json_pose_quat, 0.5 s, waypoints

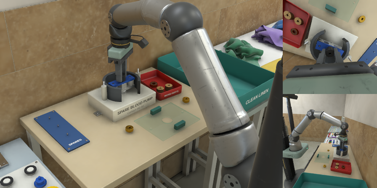R 635 -103 117, 0 0 -100, -47 89 0, 27. Camera -239 576 710, 64 -57 -52, -66 -75 1
{"arm": {"position": [0.635, -0.103, 0.117], "rotation": [0.000, -0.240, 0.971, 0.000], "gripper": 0.027}}

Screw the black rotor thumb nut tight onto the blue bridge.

{"arm": {"rotation": [0.000, -0.227, 0.974, 0.000], "gripper": 0.037}}
